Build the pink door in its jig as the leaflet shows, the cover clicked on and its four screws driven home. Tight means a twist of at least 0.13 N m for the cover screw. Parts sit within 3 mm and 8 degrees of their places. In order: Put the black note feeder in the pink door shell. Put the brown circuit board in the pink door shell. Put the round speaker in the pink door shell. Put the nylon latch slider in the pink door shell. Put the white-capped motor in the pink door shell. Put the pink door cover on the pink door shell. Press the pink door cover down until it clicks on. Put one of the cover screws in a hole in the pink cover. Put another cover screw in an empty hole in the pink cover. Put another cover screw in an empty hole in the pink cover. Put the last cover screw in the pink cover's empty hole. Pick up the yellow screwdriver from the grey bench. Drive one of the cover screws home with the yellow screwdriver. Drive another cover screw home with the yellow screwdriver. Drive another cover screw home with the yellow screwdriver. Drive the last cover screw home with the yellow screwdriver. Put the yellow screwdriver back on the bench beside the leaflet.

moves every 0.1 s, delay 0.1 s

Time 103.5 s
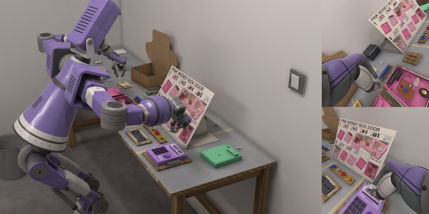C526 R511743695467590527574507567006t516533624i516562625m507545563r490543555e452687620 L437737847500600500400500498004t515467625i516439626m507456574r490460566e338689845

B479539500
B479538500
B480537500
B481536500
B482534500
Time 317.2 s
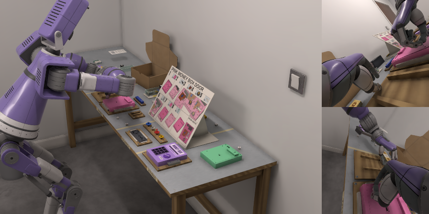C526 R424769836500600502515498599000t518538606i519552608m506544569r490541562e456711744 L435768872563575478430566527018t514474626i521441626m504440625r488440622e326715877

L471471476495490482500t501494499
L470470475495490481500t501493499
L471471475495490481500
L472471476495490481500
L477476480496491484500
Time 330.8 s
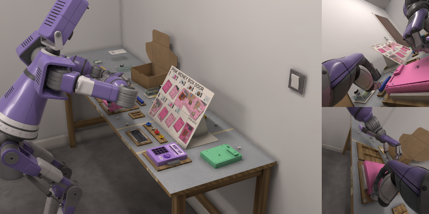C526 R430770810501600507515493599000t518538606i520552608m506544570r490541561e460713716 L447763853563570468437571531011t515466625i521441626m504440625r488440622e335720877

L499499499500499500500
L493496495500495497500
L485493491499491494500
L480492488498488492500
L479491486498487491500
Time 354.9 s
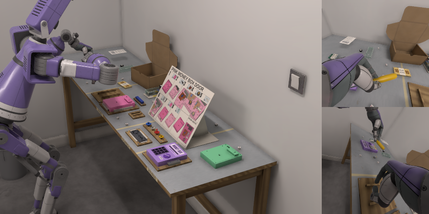C526 R403755856501600507516493599001t518535607i518560608m506544574r490541566e435704762 L390744920541580457443485419002t515465624i516443625m506455563r490457556e299747903

Rt543542483i504568497m496573547r495541552
Rt525550471i508559485m498603515r490594533
Rt500545470i508533483m501581488r492596501
Rt490528480i506512490r498562478
Rt489512492i503506495m501513489r502516489
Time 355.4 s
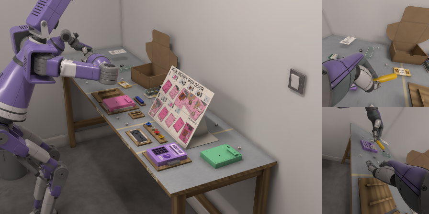C526 R403755856501600507516493599028t564597578i524636604m504644610r481633608e435704762 L390744920541580457443485419002t515465624i516443625m506455563r490457556e299747903

Rt494502500i501489506m500498501r502498502
Rt502498502i498464512m500472513r502479512
Rt506495504i498450506m500446512r503458511
Rt507494504i498460497m501445499r503449501
Ri499477492r502461493
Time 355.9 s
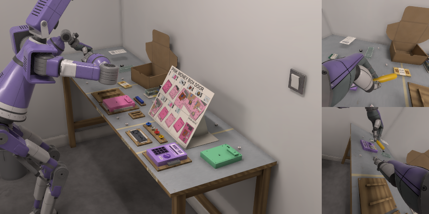C526 R403755856501600507516493599000t560600578i524595612m504608619r485608615e435704762 L390744920541580457443485419002t515465624i516443625m506455563r490457556e299747903

Rt503497502r501482494
Rm500496498r501493496
Rt501499500
R502498500502501502500
R507493499505504505500 Lt503487495i502512496
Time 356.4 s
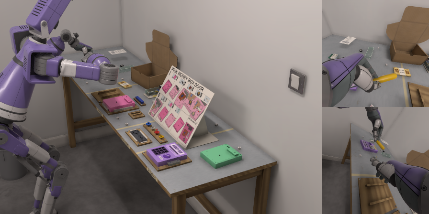C526 R403755856501600507516493599000t564596580i523580605m505585611r487578606e435704762 L390744920541580457443485419002t515465624i516443625m506455563r490457556e299747903

R513487497508507510500 L503499497498501498500
R519482495512510515500 L508497490494502495500
R522478494515511518500 L514495482488504491500
R523477494516512519500 L519493474483506486500
R523477495516513519500 L522491470480508483500
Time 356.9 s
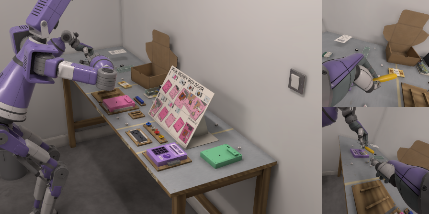C526 R410747855483595525532481593000t564596580i523580605m505584611r487578606e433706748 L394742916545573448440482422001t516464624i516442626m506455563r490457556e301750901

R523477495516513519500 L524490468479508483500t501488497
R523478494516513520500e489504473 L525491466478508482500
R523478494517513520500e489504476 L526491464478508481500
R521478494516513519500 L526491465478508482500t502488496
R521478495516513520500 L526491465478508482500
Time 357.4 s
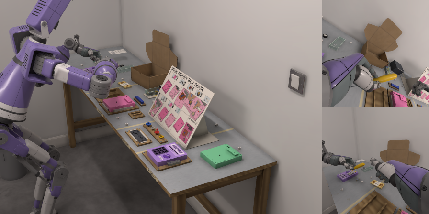C526 R422732854461569561563472572000t564596580i523580605m505584611r487578606e426709731 L408735895552526419421478443001t515465624i516442626m506455563r490457555e313762885

R521478495516513520500 L527492465478508482500
R521479495516513519500 L527491464479508482500e521510469
R520479495516513519500 L527491464479508482500e514505479
R519479496516513519500 L526491464478508482500t502487495i502514495e512503484
R519479497516513519500 L527492464478508483500t502484494i503517494e517502483
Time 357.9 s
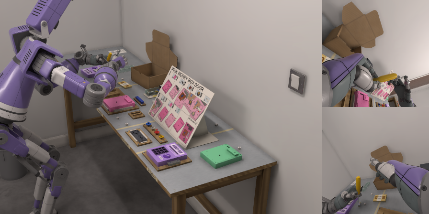C526 R432720852459537583584481550000t564596580i523580605m505584611r487578606e421717726 L421729878541481411409486461001t515465624i516442626m506455563r490457556e322766872

R518481497515512518500 L526492466480508484500t503481493i504520492e523501481
R516483497514511516500 L523492469482507486500t502488496i502513495e525499480
R512487497510508512500 L517494477487504490500e518499486
R507492499506505507500 L510497486492502493500t504486495i498515494e511499493
R503497500503503503500 L504499494t505488496i501513495e505499497
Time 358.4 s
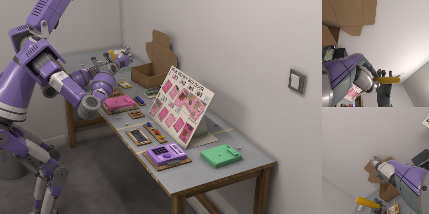C526 R442709850472502596596499528000t564596580i523580605m505584611r487578606e413735730 L433723861518442421403502476001t514464624i516443625m506455563r490457556e334766863

Li502512496
hold
hold
R494500508500500499500
R488500516500500497500
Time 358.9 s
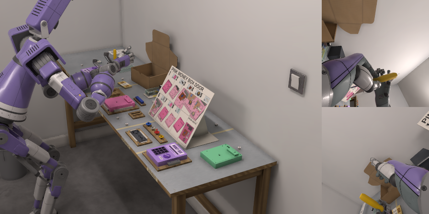C526 R442709851474500596596500526000t564596580i523580605m505584611r487578606e412737732 L433723860517440422403504476001t516465624i516442626m506455563r490457556e334766862

R483500522500500496500
R482501523500500496500 Lt501488496
R484500520
R487500516500500499500
R488501514
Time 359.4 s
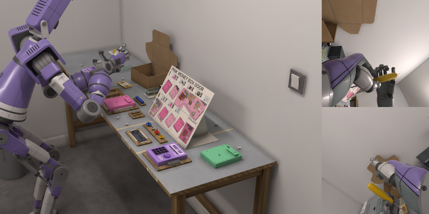C526 R434709861473501596596495527000t564596580i523580605m505584611r487578606e410746745 L433723860517440422403504476001t516464624i516442626m506455563r490457556e334766862

R488501514
R487501514
R488501513
R489501512
R490501511e499503512
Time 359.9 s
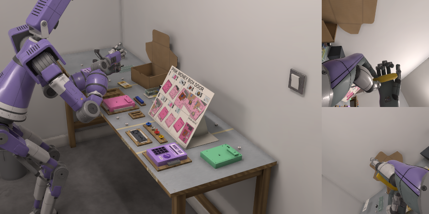C526 R427709869473501596596494527000t564596580i523580605m505584611r487578606e407751754 L433723860517440422403504476001t516464624i516442626m506455563r490457555e334766862

R494500507e501500506
Re501500502
R500500500
hold
Ri500493496m500491496r500492496 L500499500
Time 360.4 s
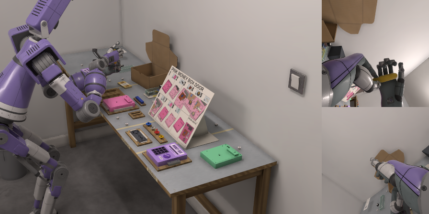C526 R425709871474501596596494527000t564596580i523580605m505584611r487578606e407751755 L433723860517440422403504476001t516464624i516442626m506455563r490457556e334766862

Ri500487493m500485492r500486492
Ri500488492m500486492r500487492
Ri499489492m500488491r501488491
Ri499491491m500489490r501490490
Ri500492490m500491489r500492489
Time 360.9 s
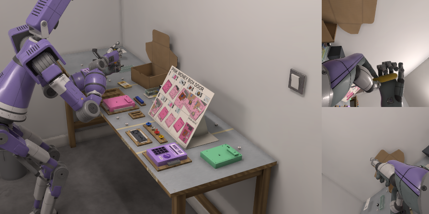C526 R425709871474501596596494527000t564596580i523566596m505568601r487563596e407751755 L433723860517440422403504476001t516464624i516442626m506455563r490457556e334766862

Ri500493490m500492489r500493489
Ri500494490m500494489r500494489
Ri500494490m500493488r500494489
Ri500494489m500493488r500494488
Ri500494489m500494488r500495488
